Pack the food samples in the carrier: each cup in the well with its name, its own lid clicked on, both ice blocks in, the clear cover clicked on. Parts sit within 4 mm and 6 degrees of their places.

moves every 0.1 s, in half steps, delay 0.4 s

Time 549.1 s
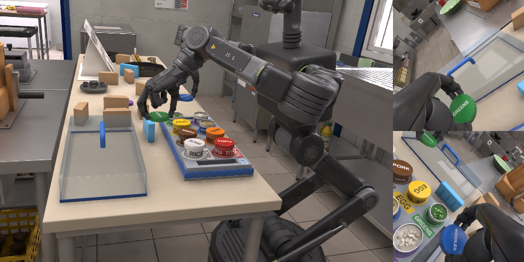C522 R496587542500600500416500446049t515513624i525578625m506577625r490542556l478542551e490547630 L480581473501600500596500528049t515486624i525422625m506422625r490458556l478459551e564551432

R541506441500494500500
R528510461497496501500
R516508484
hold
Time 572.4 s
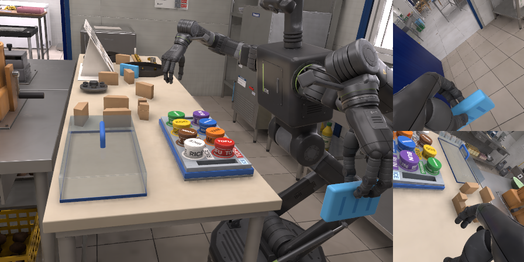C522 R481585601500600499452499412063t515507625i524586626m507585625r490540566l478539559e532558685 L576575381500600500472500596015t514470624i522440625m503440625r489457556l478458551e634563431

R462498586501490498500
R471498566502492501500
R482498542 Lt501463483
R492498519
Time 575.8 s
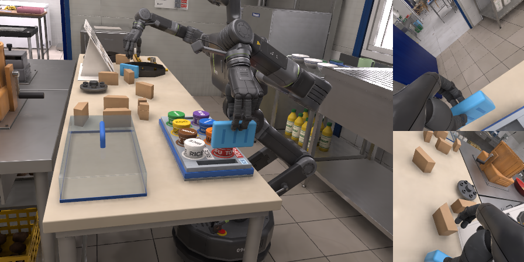C522 R419585709500600500463500407063t515507625i524586626m507585625r490540566l478539560e496559756 L527575450500600500473500596015t512470624i522440625m503439625r489457556l478458551e588563497

hold
hold
hold
hold
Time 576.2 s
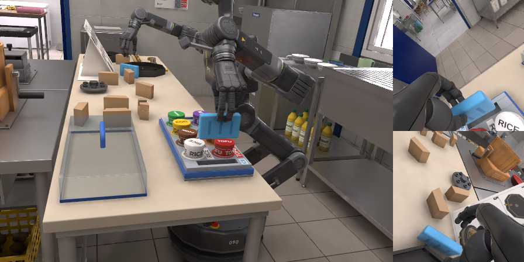C522 R413585720500600500462500407063t515507625i524586626m507585625r490540566l478539560e488559768 L520575461500600500473500596015t512470624i522440625m503439625r489457556l478458551e580563509

hold
R497502494500498500500t500501500i500499500m500498500 L504512500
R495502484t500507500i500493500m500492500 L510532494500498500500t502467486i499516493m502518491
R497500485500498500500t500511500i500489500m500488500 L511548492t501471488i499515494m502516492
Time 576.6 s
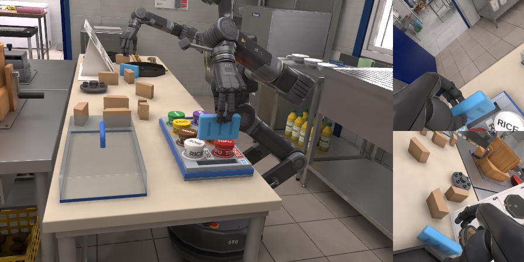C522 R413585719500600500462500407063t515507625i524586626m507585625r490540566l478539560e488559769 L520575460500600500473500596015t512470624i522440625m503439625r489457556l478458551e579563509

Rt500511500i500489500m500489500 L505552496t501473490i499513495m501514493
Rt500508500i500495500m500495500 L500546500t502475491i499511496m499512495
R500500500t500503500i500496500m500498500 L499534502m499513494
Rt500499500m500499500 L499516502t504477492i499510496
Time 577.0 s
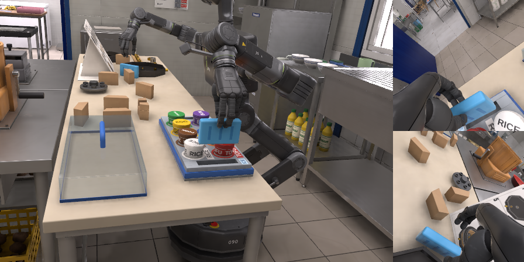C522 R412585718500600500463500407055t515511625i524582626m507581625r490540566l478539560e487559768 L521580460500600500473500596016t512470624i522440625m506439626r489457556l478458551e581564510

Rt500505499i499495499m500496499r500500499l501500499 Lm499512495
Rt500502500i500499500m499500500r501500500l501500500 Lt504478493
R499500502m500501500r501500500 Lt504478493i498510497
Rr500500501
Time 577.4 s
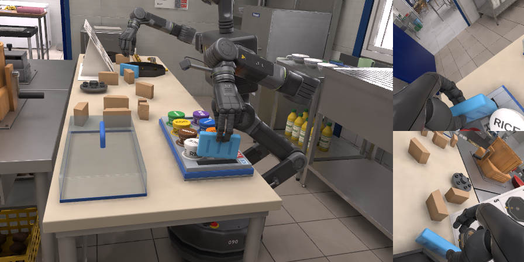C522 R412585717500600500464500407038t515520625i524574626m507573625r490540566l478539560e486559768 L522589459500600500472500596016t510470624i523441625m507438626r489457556l478458551e585564512

Rr499500500 L500498500499496497500t505478493i498509497m499511495
L501498498498488495500
L499498497499480493500
L500498496499478493500
L499498497498482495500
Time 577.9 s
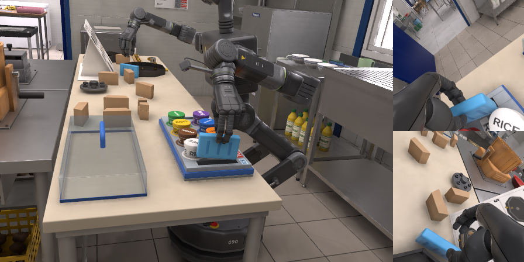C522 R412585717500600500463500407035t515522625i524572626m506572625r491540566l479539559e486559768 L522589460500600500472500596016t512471624i523441625m507438626r489457556l478458551e585564512

hold
hold
hold
Lt505478493
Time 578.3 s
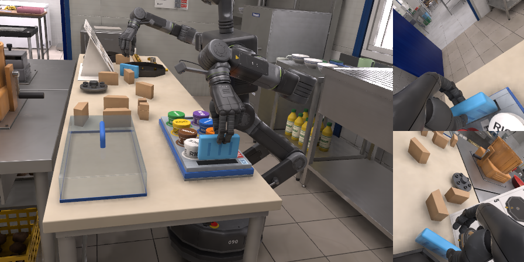C522 R412585717500600500463500407035t515521625i524572626m507572625r490540566l479539560e486559768 L522589459504600500462502592016t513471624i523440625m508439626r489457556l478458551e581563510

L500498500
hold
hold
L500498500
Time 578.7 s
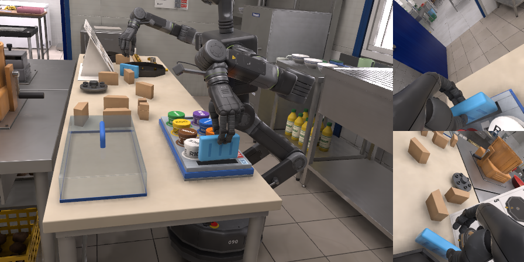C522 R412585717500600500464500407035t515521625i524572626m507572625r490540566l479539560e486559768 L522589459505600499458503591016t513471624i523440625m508439626r489457556l478458551e580563510

hold
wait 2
L501494503499512502500
L503492504496522503500
L503492504496518503500
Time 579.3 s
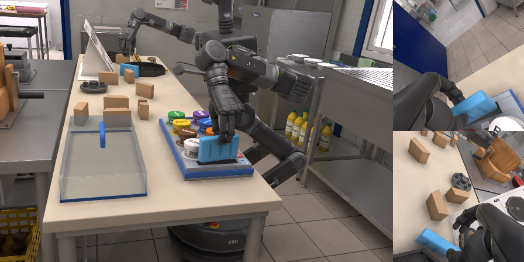C522 R412585717500600500464500407035t515521625i524572626m507572625r490540566l479539560e486559768 L522590458505600499458503591017t515471624i523440625m508439625r489457556l478458551e580563510

hold
L499498502
hold
hold
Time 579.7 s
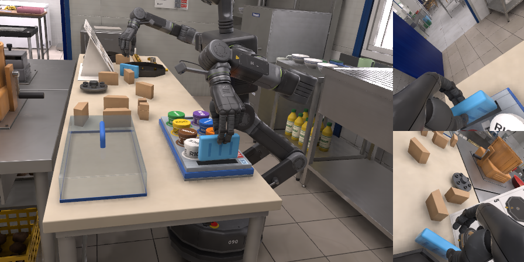C522 R412585717500600500464500407035t515521625i524572626m507572625r490540566l479539560e486559768 L522589459504600497466504594017t515471624i523440625m508439625r489457556l478458551e582563511

R500518500 L502502496513502500500
R501538498 L504506493524502502500
R501556498 L503508490526502503500
R500558500 L502508492520500502500t505478492m498511495
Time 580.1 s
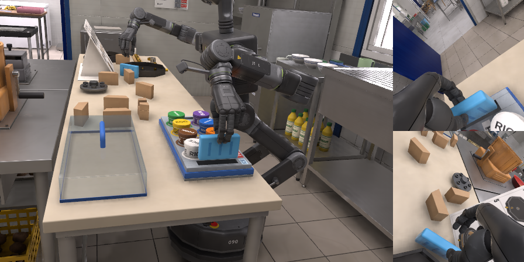C522 R412585717500600500463500407035t515521625i524572626m507572625r490540566l479539560e486559768 L522589459504600497468504595017t515471624i523440625m508439625r489457556l478458551e584563511

R499552502 L498506495511500501500
R500538500 L496504498
R500520500 L496502498500500504500
L497502496497500505500t501479493
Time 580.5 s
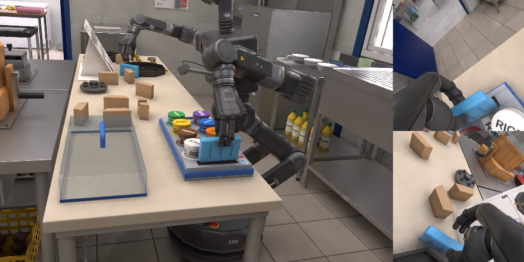C522 R412594717500600500464500407035t515521625i524572626m507572625r490540566l479539560e488560769 L523591458503599512469489594017t515471624i523440625m508439625r489457556l478458551e582563511

R501500503 L503502495495498504500e506512501
L505502496495500502500e507512504
R500500500 L502506505485500499500e514506508
L499510515478500495500
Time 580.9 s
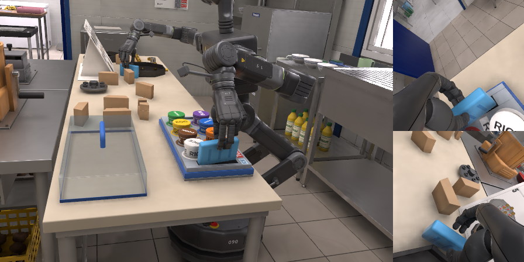C522 R412601717500600500464500407035t515521625i524572626m507572625r490540566l479539560e489560769 L522592457501599515469486594016t517470624i523439625m506439625r489457556l478458551e581563510

L497516519478500495500
L497522514484498496500
L498522508
L498514504498500499500
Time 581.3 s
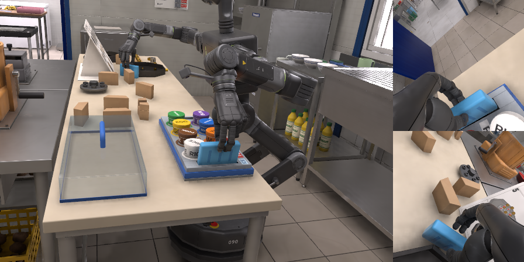C522 R413601717500600500463500407035t515521625i524572626m507572625r490540566l479539560e489560769 L523594457501600507469493595016t515470624i523439625m506439626r489457556l478458551e583564511

L499506502
hold
hold
Rt500506500i500494500m500495500 L500500500t501489497i500505498m500506497
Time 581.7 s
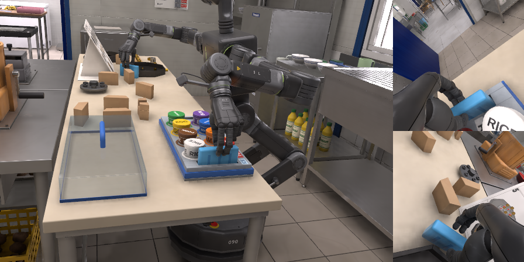C522 R413601717500600500464500407035t515521625i524572626m507572625r490540566l479539560e489560769 L522598459503600498469503595016t515470624i523439625m506439626r489457556l478458551e586564513

Lt500501500i500501500m500501500
R500502500t500506500i500494500m500495500 Li500499500m500499500
Rt500505500i500493500m500495500 L499496502t500501500i499498500m500498500
Rt500505500i500494500m500495500 L495476504500504500500t500501500i500498500m500498500
R499498502t500505500i500493500m500495500 L484452509500508500500t500502500i500497500m500497500
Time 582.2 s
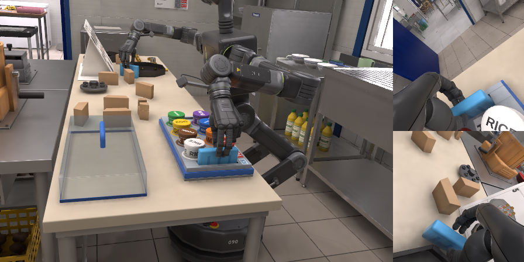C522 R413601717500600500464500407030t515524625i524569626m507570625r490540566l479539560e489560769 L522599459503600497469503595017t515471624i523439625m507439625r489457556l478458551e586564513

Rt500500499i499499499m500495500 L456442522500518500500t500505500i500494500m500494500r500500503l500501503
Rt500506498i499495498m500498499 L430448537500526500500t500503500i501495500r500501503
Rt501515496i498492498m499496498r500500498l500501498 L411464547500528500500r500502507l501502506
R500496500t502523493i498489497m499493496r500500497l500500497 L402478551500530500500r500501504l501501503
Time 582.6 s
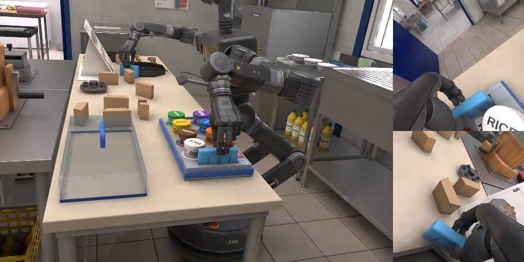C522 R413601717500600500464500407019t515529625i524563626m507564625r490540566l479539560e489560769 L522596459503600497471503596022t515473624i523436625m507436626r489457556l478458551e586564513

R500474500t502525492i498488496m499491496 L399488552502530501500l500500503
R500448500i498487495r500500497l501500497 L396490553502530501500r500500502l500500502
R498420499r500500497 L398490554502530501500
R501400498t503523492m500490496l501501498 L399490552502530501500r500500502
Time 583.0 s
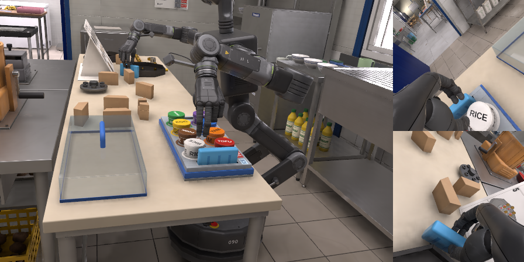C522 R413601717500600500463500407017t515530625i524562626m506563625r490540565l479539558e489560769 L507587467503600497488503599030t515476624i524431625m507430626r490459561l478460556e578562509

R501392498r500500497l500501498 L402490551502530501500r500500502l501500501
R502392492500496500500 L402492551502530501500
R506408464500488500500r500501497l500500498 L402492551501530503500e426478494
R511424433500480500500e445480472 L399490552501532503500r500501501l500501501
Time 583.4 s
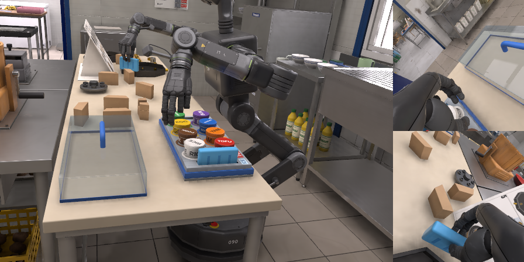C522 R412589717500600500464500407016t514530625i524561626m506562625r490540561l479539555e488560769 L485585478502600497510503599031t515476624i524431625m507430626r490459564l478460558e565559505

R517452409500474500500r500501498l500501498 L399488552499532502500
R520474400500474500500 L402492551500530500500
R519490394500474500500 L402490551502530501500
R521496391500472500500t504523492r500501499l500501499 L400490555502530501500e421484516
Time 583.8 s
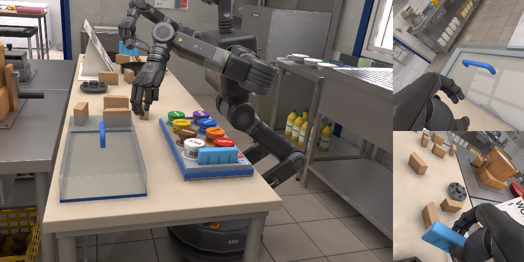C522 R413569712500600500469500405016t514530625i524561626m507562625r490540558l479540553e480558765 L464583489501600498531502595031t515476624i524431625m507430626r490459565l479460559e549556503

R522498392498472499500 L401490553502530501500e422480522
R522498392498472499500 L401488553501530503500
R521496393500474500500r499502499 L403490552501530503500
R521498393500474500500 L403492552500530500500
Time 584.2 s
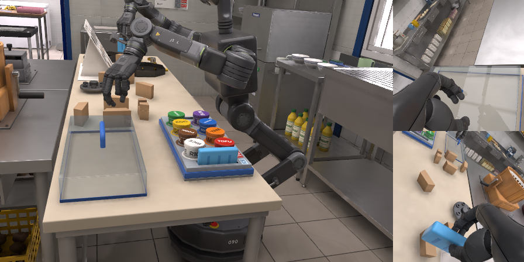C522 R416564691500600500487500401016t514530625i524561626m507562625r490541557l478541551e469555758 L442582500501600499552501586031t515476624i524431625m507430626r490460566l478461560e532553504

R520496392498474499500 L405490549500528500500
R519498394498474499500 L413490546501526503500
R521496393499472502500 L432492538501522503500
R521496393499472502500e455488412 L452494526499516502500
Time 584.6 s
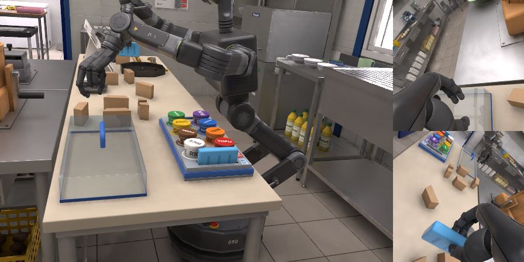C522 R421564668500600501507501400016t515530625i524561626m507562625r490543556l478542551e457553747 L421580511501600499569500572031t515476624i524431625m507430626r490460566l478461560e516549509

R521496393499474502500e461486408 L476494514499508502500e478492515
R522498392498474499500e465488401
R521498393498474499500e471488398
R520504397499474502500 L503496499
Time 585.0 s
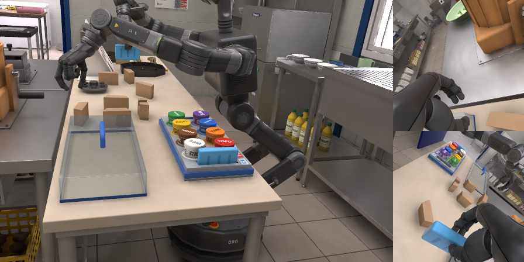C522 R424564645500600500527500404016t515530625i524561626m507562625r489543556l478542551e445552731 L404579520501600500581499559031t515476624i524431625m507430626r490460566l478461560e501548518

R517524414499476502500
R513542434500478500500
R506550467498484499500
R504542493
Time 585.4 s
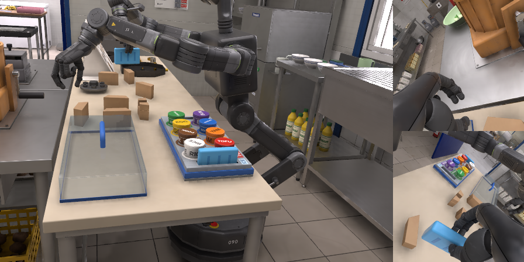C522 R428565623501600500545500411016t515530625i524561626m507562625r489543556l478542551e438549711 L402579521500600499582500557031t515476624i524431625m507430626r490460566l478461560e498547520

R503524504499498502500
R503506504
hold
hold
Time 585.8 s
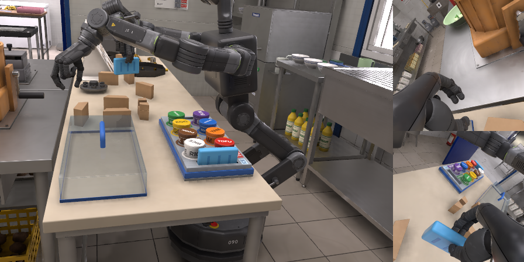C522 R430573611501600500557500418016t515530625i524561626m507562625r489543556l478542551e436553697 L402579521500600500582500557031t515476624i524431625m507430626r490460566l478461560e498547520

hold
hold
hold
R503494504 L503496504
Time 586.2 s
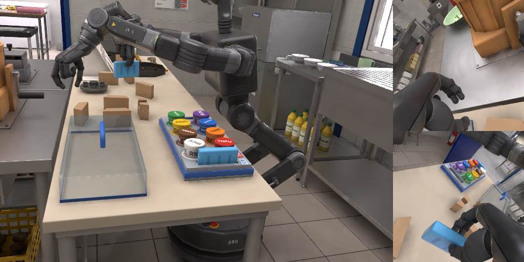C522 R430576611500600500557500418016t515530625i524561626m507562625r489543556l478542551e436555697 L402579521500600499582500557031t515476624i524431625m507430626r490460566l478461560e498547520

R504494505
L503496504
hold
R501498503
hold
B499502499
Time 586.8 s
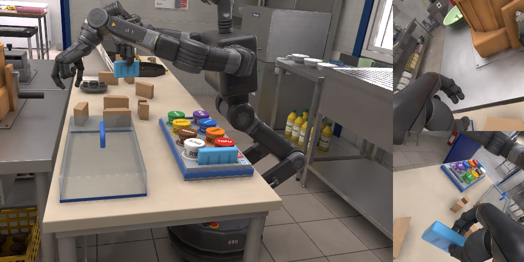C522 R430575611500600500557500418016t515530625i524561626m507562625r489543556l478542551e436555697 L402579521500600499582500557031t515476624i524431625m507430626r490460566l478461560e498547520

B496507497
B493514494
B489521491
B485528488
B481534486
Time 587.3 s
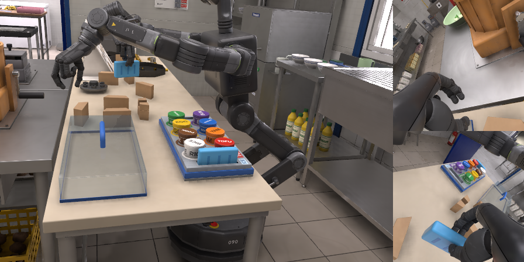C522 R430576611500600500557500418016t515530625i524561626m507562625r489543556l478542551e436555697 L402579521500600499582500557031t515476624i524431625m507430626r490460566l478461560e498547519

B478540483
B476546480
B474551479
B472554478
